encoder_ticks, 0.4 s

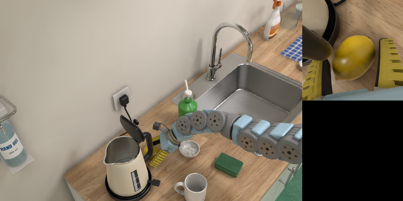R joints 5 14 -4 9 34 -18 -65, 800 170 932, 46 52 -72, 76 -65 0, 82. Torso joints 493. Camera 219 664 1976, 54 -48 -69, -70 -71 -5
2106,2202,2002,2155,2431,1847,1306,82,493

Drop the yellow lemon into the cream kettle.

2105,2202,2002,2155,2431,1848,1307,63,493
